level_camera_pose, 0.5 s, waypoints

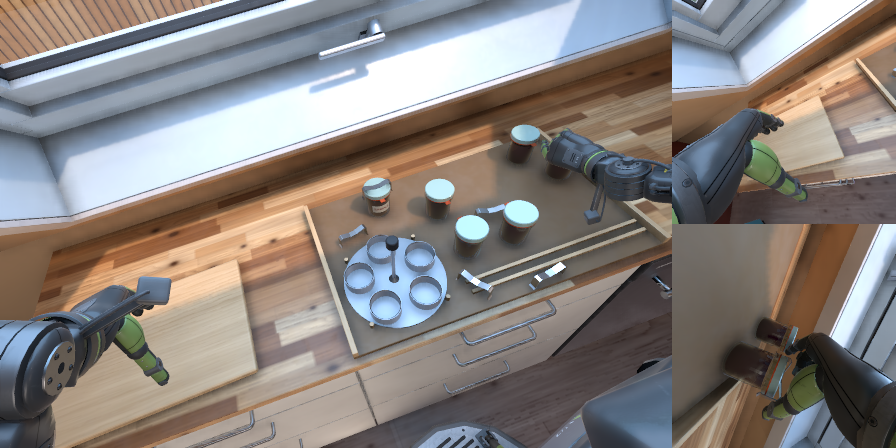R 472 618 668, 50 39 77, -84 1 54, 62, tips 15 -6 124, 15 99 125, 7 43 74, -10 41 64, -22 40 58. L -319 414 171, 0 100 0, 53 0 -85, 96, tips 15 12 123, 21 -106 124, 4 -106 125, -13 -107 122, -28 -104 102. Base. Camera 720, -12 77 63, 99 16 0
R618655417550539577416501554062t500500500i500500500m500500500r500500500l500500500 L420604293500600500553500415096t500500500i500500500m500500500r500500500l500500500 B500500500

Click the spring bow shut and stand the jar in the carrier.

R619654418531583546416501555062t500499500m500500501r500499502l501499502
